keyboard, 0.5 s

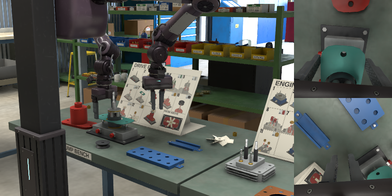R 37 412 1588, -1 100 0, -97 -1 -23, 20. L -188 488 1757, 0 100 0, 69 1 73, 87. Base. Camera 574, 0 23 97, 100 1 0

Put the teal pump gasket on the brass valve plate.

L> f31 x6
